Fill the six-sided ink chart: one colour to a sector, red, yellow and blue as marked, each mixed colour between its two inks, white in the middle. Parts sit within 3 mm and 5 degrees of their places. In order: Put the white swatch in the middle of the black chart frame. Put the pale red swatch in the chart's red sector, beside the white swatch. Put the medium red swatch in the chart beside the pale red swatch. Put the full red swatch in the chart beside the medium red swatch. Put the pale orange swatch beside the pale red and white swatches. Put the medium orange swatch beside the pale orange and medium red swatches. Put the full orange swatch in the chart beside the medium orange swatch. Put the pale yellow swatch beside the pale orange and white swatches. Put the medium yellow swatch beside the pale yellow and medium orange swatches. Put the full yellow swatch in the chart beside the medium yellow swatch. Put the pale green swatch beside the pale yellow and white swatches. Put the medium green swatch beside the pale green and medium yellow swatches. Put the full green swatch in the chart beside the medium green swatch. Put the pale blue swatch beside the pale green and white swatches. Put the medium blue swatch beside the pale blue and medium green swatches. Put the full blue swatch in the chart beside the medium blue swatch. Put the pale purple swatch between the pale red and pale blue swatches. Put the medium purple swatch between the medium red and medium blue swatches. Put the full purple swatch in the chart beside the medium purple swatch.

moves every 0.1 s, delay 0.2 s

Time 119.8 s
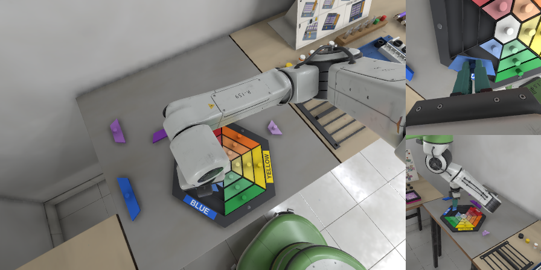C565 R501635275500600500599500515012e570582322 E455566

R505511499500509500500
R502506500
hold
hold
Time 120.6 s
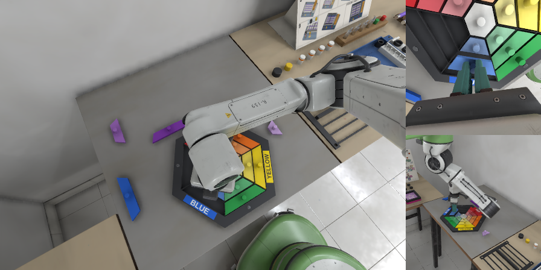C565 R506641275500600500598500482012e577584318 E455566

R500510500
R500506500
R500503500500499500513
hold
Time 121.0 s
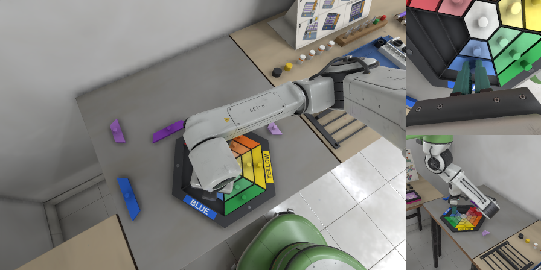C565 R506646275500600500598500482012e577585318 E455566

hold
R500500499
hold
hold
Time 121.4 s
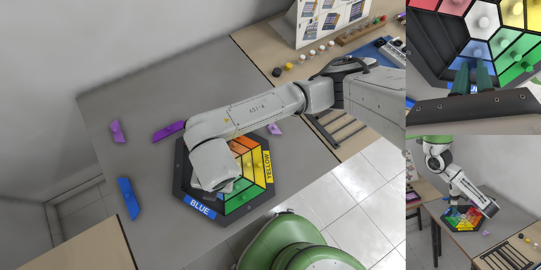C565 R506646275500600500599500483021e577585318 E455566

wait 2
R500493500
R499486500
R494482500500501500500
R485482499500502500513
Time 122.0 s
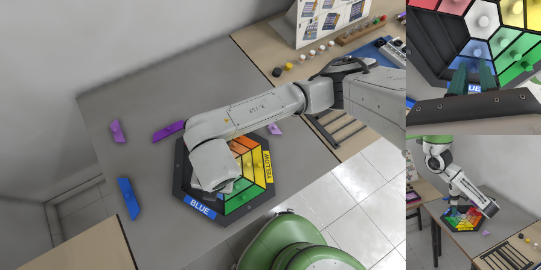C565 R506646274500600500599500483025e577585318 E455566

R471486497500503500500e463502507
R457492496500504500500e445496512
R447496495500505500500e437496509
R442498494500506500500e440503497
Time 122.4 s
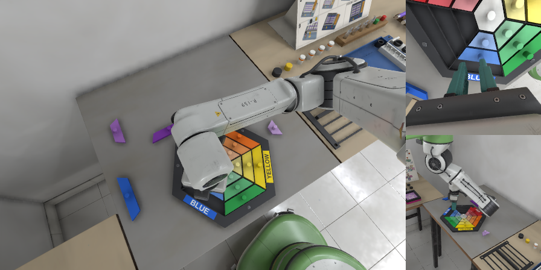C565 R500639274500600500598500481025e569585320 E455566

R441499493500506500500e444507489
R441500494500506501500
R441501494500506501500
R443502495500506501500
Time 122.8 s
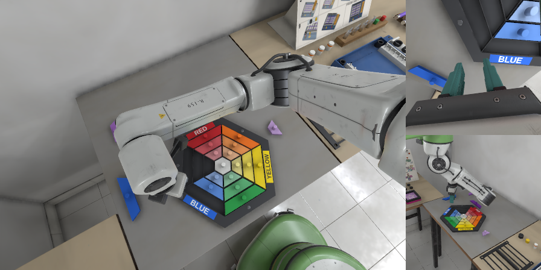C565 R476638272501600500596499473038e543586319 E455566

R452506495500505501500
R463509497500504501500
R478509499
R490507501501501501500
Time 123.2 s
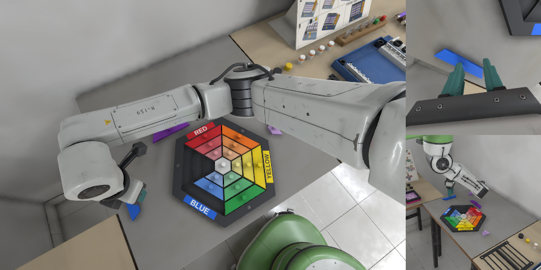C565 R453639269501600499594499465038e523585313 E455566

hold
R500501500
hold
hold
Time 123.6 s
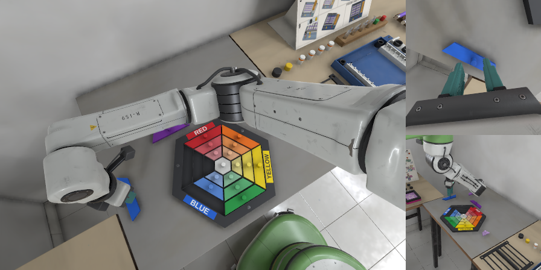C565 R447642269500600500593500463038e518585311 E455566

R500508500
R500516500500500500462
R501517500
R501512500
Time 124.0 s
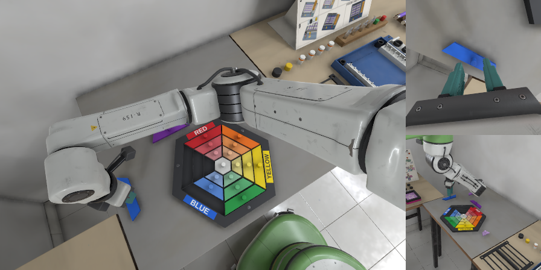C565 R447643269500600500593500463038e519586310 E455566

R500506500
hold
hold
hold
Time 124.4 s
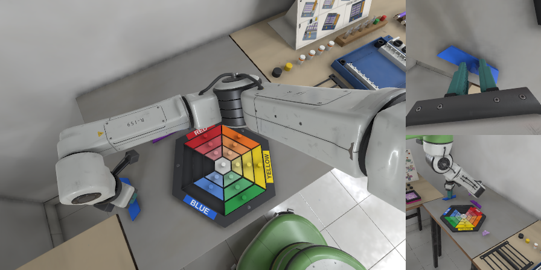C565 R447648269500600500593500463019e520587309 E455566

hold
hold
R500490500
R501479500
R506472500500498500500
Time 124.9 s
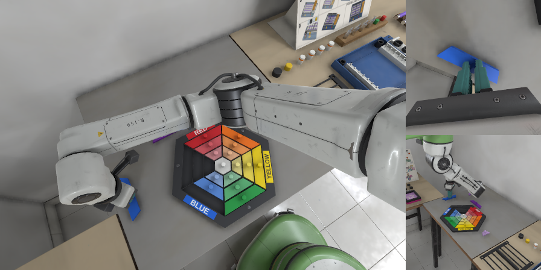C565 R447648269500600500593500463012e520587309 E455566

R514472500500496500500
R528478499500492500500
R540486499500489500500
R549493500500486499500
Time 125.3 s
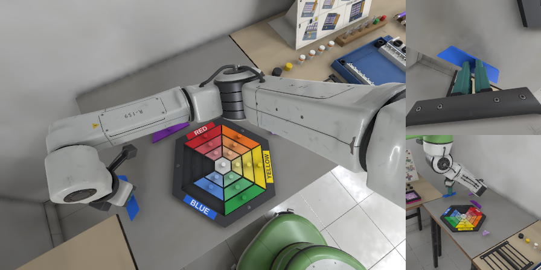C565 R450638268500600500594500466012e520585312 E455566

R553497499500484499500e534488523
R556500499500484499500e535483525
R557501499500484499500e538485521
R556501499499484499500
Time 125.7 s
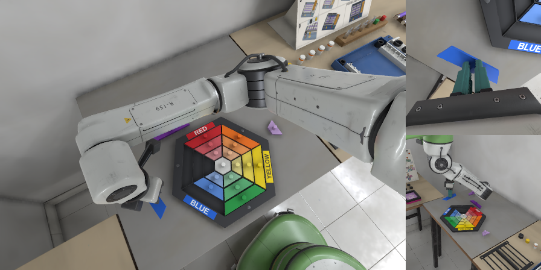C565 R469634268499600500599501484012e534583320 E455566

R553503499499485499500
R545509499500487499500
R535514499500490499500
R521514500500494500500
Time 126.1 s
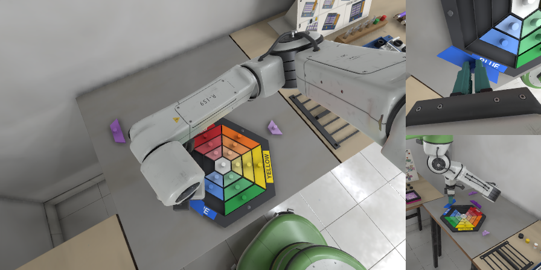C565 R492635268500600500600500507012e550577327 E455566

R510511500
hold
R500502500
hold
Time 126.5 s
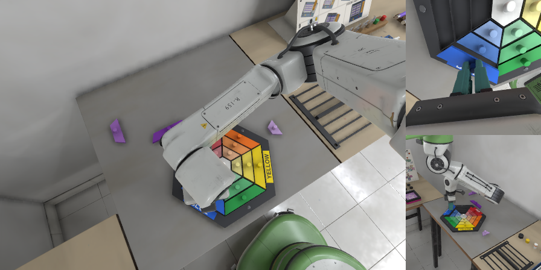C565 R502641268500600500599500517012e558575329 E455566

hold
R500505499
R500511499500499500500
R500512499
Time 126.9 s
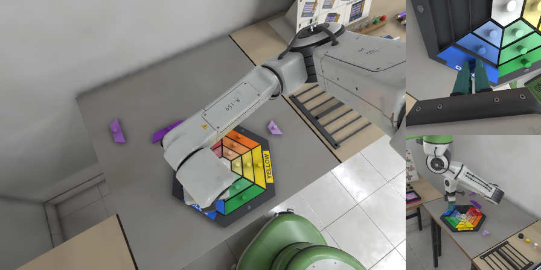C565 R502641268500600500599500517012e558575329 E455566

R500509499
R500506500
R500503500500500500513
R500501500
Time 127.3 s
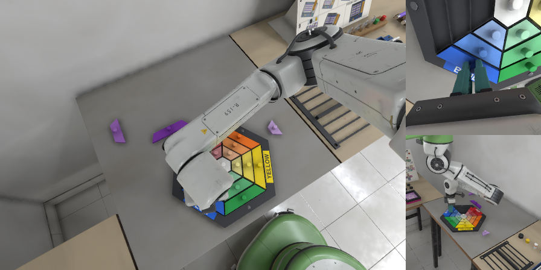C565 R502646267500600500598500517012e558576328 E455566

hold
hold
hold
hold
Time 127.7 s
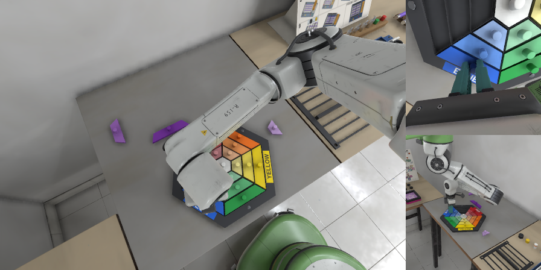C565 R502647267500600500598500517019e558576328 E455566

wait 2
R500493500
R501486501500501500500
R505482505500504500500
R512483512500508500513
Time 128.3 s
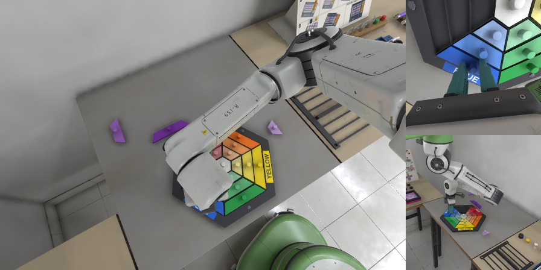C565 R502646267500600500598500517025e558576328 E455566

R524486523500514500500
R534491533500521500500
R542495540500526500500
R546498544500529500500
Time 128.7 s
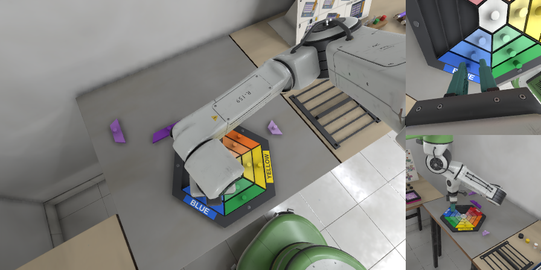C565 R507639273500600500600500506025e567571330 E455566

R548500546500530500500
R548500546500530499500
R548500546499530499500
R548500546500530500500
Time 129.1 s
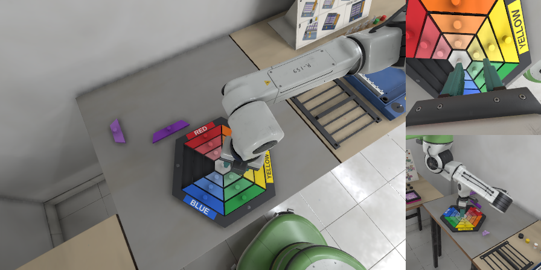C565 R526638291499600500594501465038e600560324 E455566

R547501546500530500500
R545502544500528500500
R538505537500524500500
R530508528500518500500
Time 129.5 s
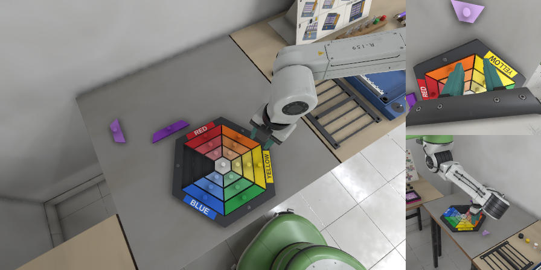C565 R546638310500600500570500428038e623549309 E455566

R517509516500511499500
R508507507501505499500
R501504502
hold
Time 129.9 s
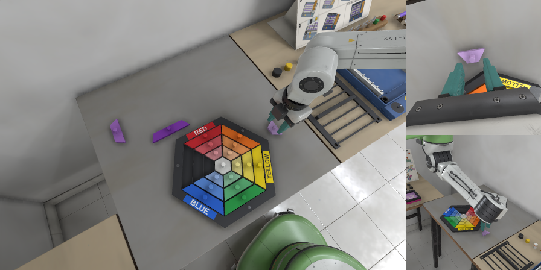C565 R559641323500600499548499412038e631547300 E455566

R500500500500500500500
hold
R500501500
R500508500
R500515500500500500462
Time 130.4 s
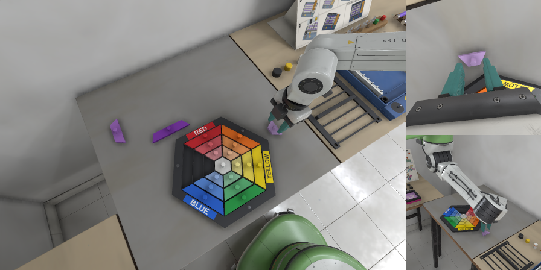C565 R560642323500600500546500411038e631547300 E455566

R500516500
R499512499
R500506499
R500502500
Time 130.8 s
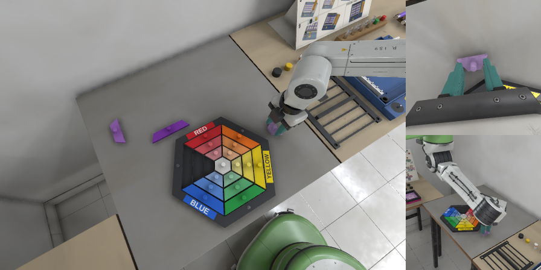C565 R559647323500600500546500411038e630551300 E455566

hold
hold
hold
hold
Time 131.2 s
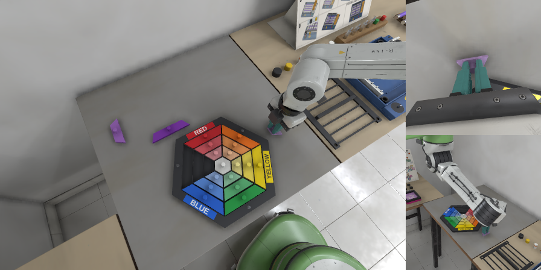C565 R559649323500600500546500411012e629552300 E455566

R500489500
R500479499500499500500
R497473498500494500500
R491473495500488500500
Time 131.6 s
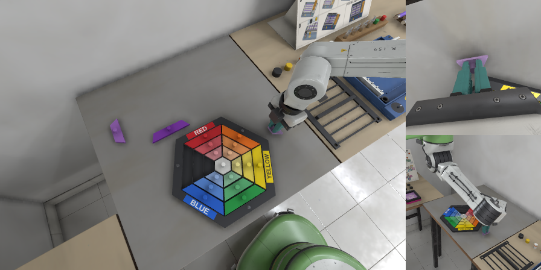C565 R559644323500600500547500412012e630549300 E455566

R483478491500477500500
R476485486500467500500
R471493482500459500500
R468498481500455500500
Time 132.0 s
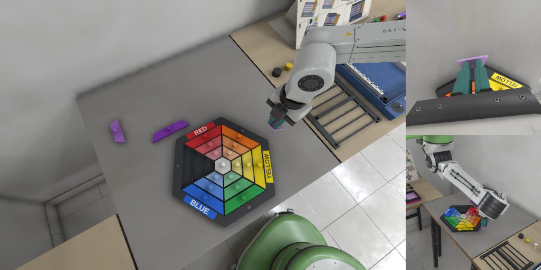C565 R554636320500600500567500426012e629543304 E455566

R467500480499453500500
R467500480499453500500
R467499480500454501500
R467499480500454501500
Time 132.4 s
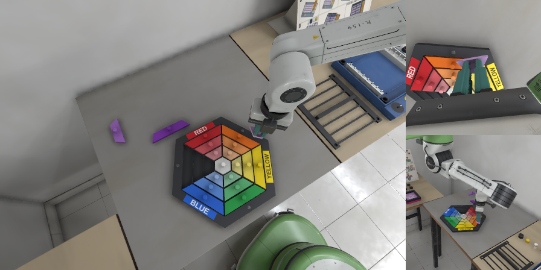C565 R541635312500600500598500483012e617540319 E455566

R467500480500454500500
R467500481500453500500
R467499480500453500500
R467499480500454500500
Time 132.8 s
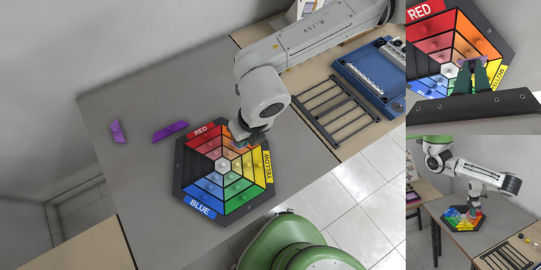C565 R527635304500600500587500549012e597538333 E455566

R467501481500454500500
R468503482500456500500
R474508484499463500500
R480513487499471501500
